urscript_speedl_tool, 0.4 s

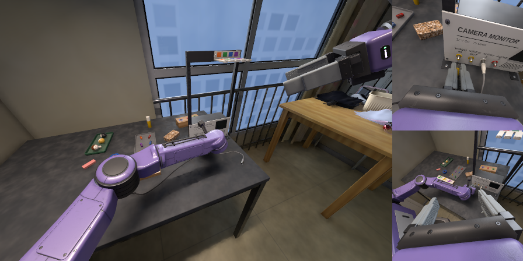R 210 74 300, -71 55 43, 52 0 86, 94. L 18 454 557, -29 60 74, 93 0 36, 9. Base. Camera 1256, 0 57 82, 100 0 0

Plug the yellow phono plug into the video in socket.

speedl(in_tool([0.000, 0.000, 0.000, 0.00, 0.00, 0.00]), a=5) # right
rq_move(0) # right
speedl(in_tool([0.015, 0.001, 0.021, 0.00, 0.00, 0.00]), a=5) # left
rq_move(255) # left
set_base([0.000, 0.000, 0.000])
